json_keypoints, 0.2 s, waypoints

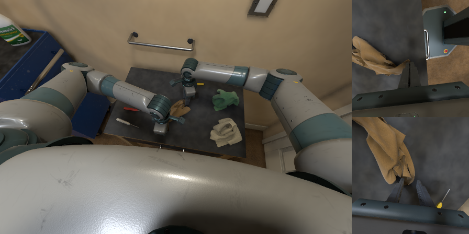R 552 13 776, 0 0 -100, 94 34 0, 42. L 326 102 806, 0 0 -100, -100 2 0, 2. Base. Camera 115 10 1470, 41 6 -91, 15 -99 0
{"right": {"points": [551.9, 13.2, 896.4, 522.7, 2.7, 776.5, 580.5, 23.6, 776.3]}, "left": {"points": [326.3, 101.2, 926.4, 315.3, 101.9, 806.4, 337.3, 101.4, 806.4]}, "base": [0.0, 0.0, 0.000]}

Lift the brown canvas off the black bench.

{"right": {"points": [551.9, 12.4, 895.4, 522.8, 1.9, 775.4, 580.6, 22.9, 775.3]}, "left": {"points": [326.2, 101.0, 926.4, 314.5, 101.8, 806.4, 337.9, 101.3, 806.4]}, "base": [0.1, 0.0, 0.000]}
